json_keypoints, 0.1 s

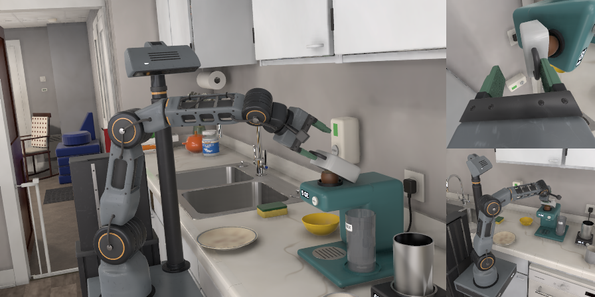R 271 501 329, 0 83 -56, 0 -56 -83, 66. Camera 1369 -76 550, -94 28 -18, 30 95 -7
{"arm": {"points": [271.2, 401.9, 396.5, 270.5, 525.4, 364.8, 270.9, 477.0, 293.5]}}

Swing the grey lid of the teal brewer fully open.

{"arm": {"points": [271.2, 423.2, 417.4, 270.5, 547.7, 390.1, 270.9, 502.1, 317.2]}}
